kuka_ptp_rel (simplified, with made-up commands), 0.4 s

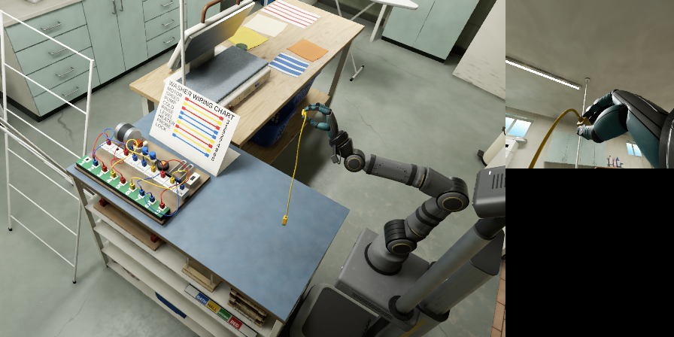R joints -23 -19 -11 114 18 -40 3, 509 55 1455, 97 23 -3, 12 -39 91, 12, tips 13 28 105, 17 53 105, 4 52 106. Torso joints 574. Base. Camera 238 950 2156, 29 -62 -73, -83 -54 12

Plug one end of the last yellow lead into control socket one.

GRIP(0.0)
